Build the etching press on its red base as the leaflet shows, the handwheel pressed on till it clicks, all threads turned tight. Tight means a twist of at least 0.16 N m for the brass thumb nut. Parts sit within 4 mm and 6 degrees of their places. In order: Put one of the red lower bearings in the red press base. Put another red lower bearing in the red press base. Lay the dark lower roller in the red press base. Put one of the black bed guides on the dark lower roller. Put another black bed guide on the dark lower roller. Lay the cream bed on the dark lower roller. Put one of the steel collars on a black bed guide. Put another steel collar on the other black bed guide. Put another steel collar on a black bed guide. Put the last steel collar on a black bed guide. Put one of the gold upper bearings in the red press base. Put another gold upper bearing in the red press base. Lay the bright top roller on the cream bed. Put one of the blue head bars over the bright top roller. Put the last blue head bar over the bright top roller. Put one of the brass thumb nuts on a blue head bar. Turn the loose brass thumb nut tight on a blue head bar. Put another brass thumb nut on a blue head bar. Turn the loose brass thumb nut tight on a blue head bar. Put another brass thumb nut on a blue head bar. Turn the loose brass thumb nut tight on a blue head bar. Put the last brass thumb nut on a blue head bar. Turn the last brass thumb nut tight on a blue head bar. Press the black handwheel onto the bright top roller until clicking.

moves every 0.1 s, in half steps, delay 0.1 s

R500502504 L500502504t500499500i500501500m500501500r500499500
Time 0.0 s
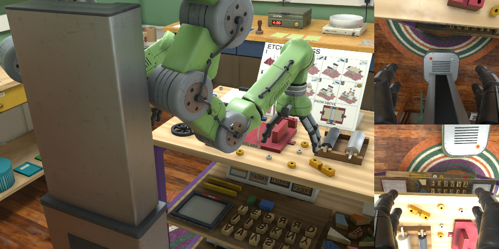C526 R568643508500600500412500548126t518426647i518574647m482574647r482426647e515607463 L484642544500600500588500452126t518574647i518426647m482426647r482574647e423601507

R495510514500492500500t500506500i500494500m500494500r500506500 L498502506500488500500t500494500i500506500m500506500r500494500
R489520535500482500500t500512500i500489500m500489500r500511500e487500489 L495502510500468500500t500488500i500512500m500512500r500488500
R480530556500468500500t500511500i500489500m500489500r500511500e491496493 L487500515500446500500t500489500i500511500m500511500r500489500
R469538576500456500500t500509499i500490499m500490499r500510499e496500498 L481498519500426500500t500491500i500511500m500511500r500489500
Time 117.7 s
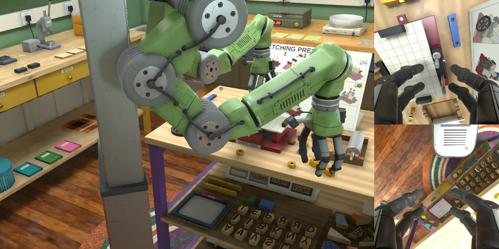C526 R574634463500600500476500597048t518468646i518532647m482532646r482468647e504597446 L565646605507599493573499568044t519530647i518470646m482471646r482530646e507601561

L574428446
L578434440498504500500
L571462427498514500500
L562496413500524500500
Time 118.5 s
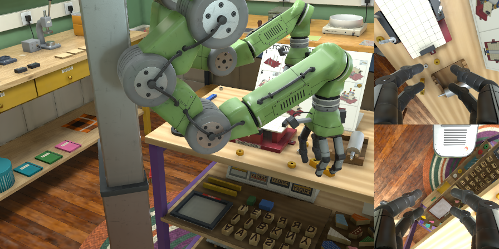C526 R574634463500600500476500597048t518468646i518532647m482532646r482468647e504597445 L589630576504600492586500552044t519530647i518470646m482470646r482530646e519595555

L499606432498544498500
L499606432500542498500
L500602440500536498500
L498598452498530498500
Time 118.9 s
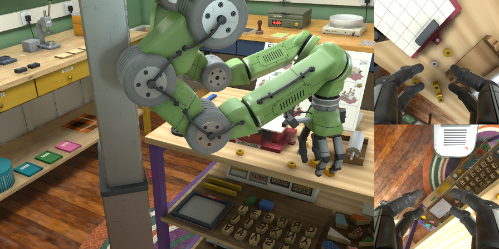C526 R573634463500600500476500597048t518468646i518532647m482532646r482468647e504597445 L589654558501600491598501518044t519530647i518470646m482470646r482530646e515605549

L500582470498520498500
L501562488
L500536500500502498500
L500516504
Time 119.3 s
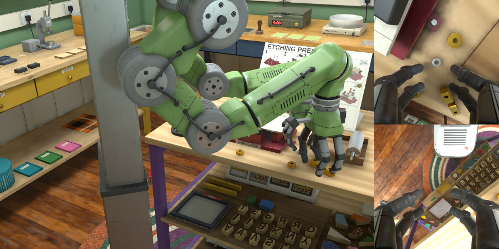C526 R574634463500600500476500597048t518468646i518532647m482532646r482468647e504597445 L589670550500600490600501503044t519530647i518470646m482470646r482530646e514610547

hold
hold
L502516502t500498500i500502500m500502500r500498500
L502528502t500492500i500508500m500507500r500492500
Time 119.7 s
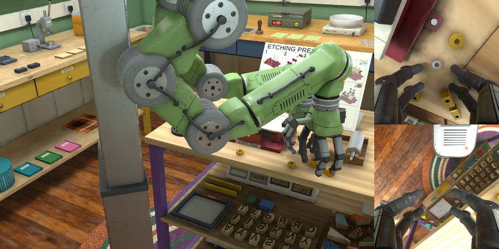C526 R573634463500600500476500597048t518468646i518532647m482532646r482468647e504597445 L588672550500600490600500502044t519530647i518470646m482470646r482530646e513611547

L500526502498500500500t500488500i500512500m500512500r500488500
L502516502t500488500i500512500m500512500r500488500
Lt500489500i500512500m500512500r500488500
Lt500497499i500504499m500504499r500496499
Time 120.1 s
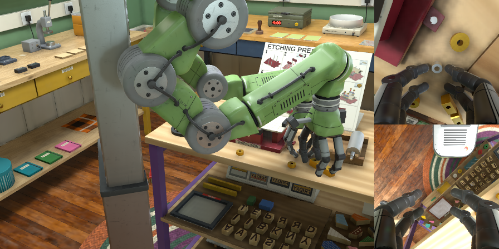C526 R574634463500600500476500597048t518468646i518532647m482532646r482468647e504597445 L588676550500599490600500503022t519519647i518480647m482480647r482520647e513612547

Lt500492497i500511496m500511496r500489496
Lt500488495i500517493m500515493r500485493
L502504504t500488495i500517493m500515494r500485494
Lt500488495i500517493
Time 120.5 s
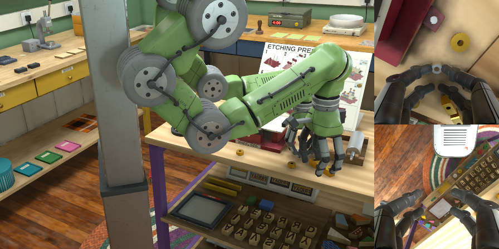C526 R574634463500600500476500597048t518468646i518532647m482532646r482468647e504597445 L588676550500599490600500503012t519514646i518486646m482493643r482507643e513612547

hold
hold
L500500502
L500492502502500500500
L500472502
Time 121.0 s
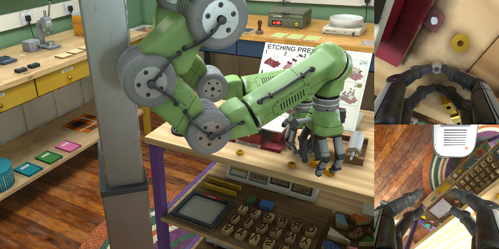C526 R574634463500600500476500597048t518468646i518532647m482532646r482468647e504597445 L588676550500599490600500503011t519513646i518486646m482494643r482506643e513612547

L498452506
L493430513
L486416523498502502500
L477410540
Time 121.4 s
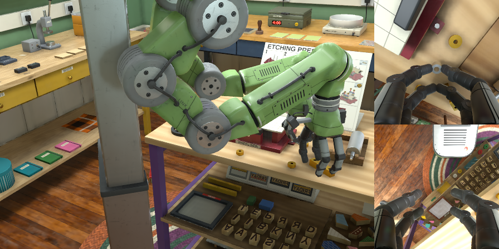C526 R574634463500600500476500597048t518468646i518532647m482532646r482468647e504597445 L587663551501600491600499503011t519513646i518486646m482494643r482506643e511609547

L470414556500502502500
L472432578500504502500
L475452600
L478468612500504502500
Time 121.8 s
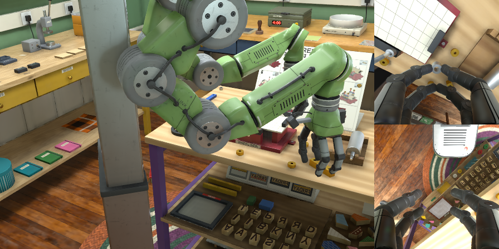C526 R573634463500600500476500597048t518468646i518532647m482532646r482468647e504597445 L580645565501600490600499500011t519513646i518486646m482494643r482506643e509603549

L482476614500504502500
L484478609500504502500
L485480597
L487494573502502502500
